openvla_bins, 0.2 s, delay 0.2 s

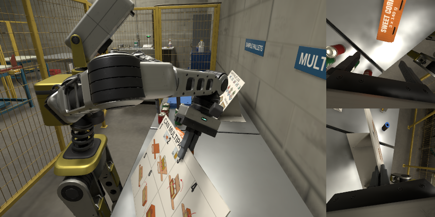R 55 122 509, -39 92 -2, -85 -37 -38, 3. L 30 5 1039, 7 96 28, -91 18 -38, 110. Base. Camera 563, -2 -93 -37

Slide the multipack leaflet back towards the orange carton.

128 121 150 129 155 140 0 128 128 128 128 128 128 255 128 128 128
